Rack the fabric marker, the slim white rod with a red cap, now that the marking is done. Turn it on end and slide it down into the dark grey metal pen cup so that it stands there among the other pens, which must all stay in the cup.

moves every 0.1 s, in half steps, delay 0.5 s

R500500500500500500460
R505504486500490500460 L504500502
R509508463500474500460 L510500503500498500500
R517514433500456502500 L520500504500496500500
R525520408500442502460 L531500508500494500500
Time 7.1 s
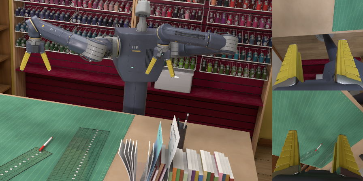C520 R380659737500600500597500523110e458617707 L546658752500600500401500517110e632608751

R530528395500434502466 L543500513500490500500
R530530393498432502500 L553500516500488500500
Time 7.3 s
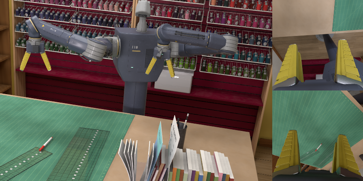C520 R380659737500600500597500524110e458617707 L546658752500600500401500517110e632608751

R528532394498432502500 L562500519500488500500
R528532394498432502500 L570500523500486500500
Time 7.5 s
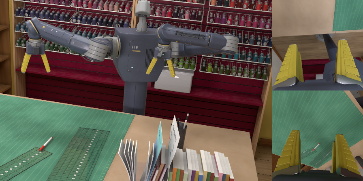C520 R381660732500600500594500535095e460617707 L548658752500600500401500516110e633608752

R528536396498432502500 L576500524500484500500
R528538396498432502500 L580500524502484500500
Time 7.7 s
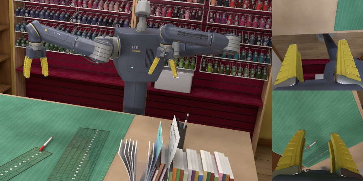C520 R384662721500600500583500555069e466619706 L551658753500600500401500513110e636608754

R528542396498430502500 L584500526502482498500
R526544398498430502500 L588500526500482498500
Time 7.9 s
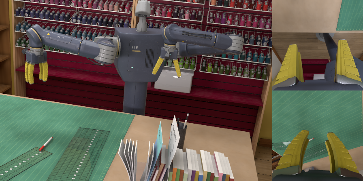C520 R387666710499600500567501574056e471620706 L557658755500600500400499509110e642609757

R525546402496430502500 L590500527500482498500
R523548406496432502500 L590500527500482500500
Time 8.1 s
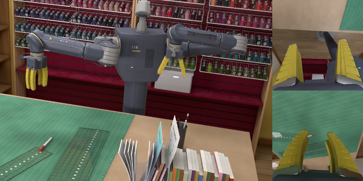C520 R390669699499600500547501588056e475622707 L565658758499600500400499503110e649610763

R523552410496432502500 L588500528502482500500
R522554416498430502500 L584500526502482498500
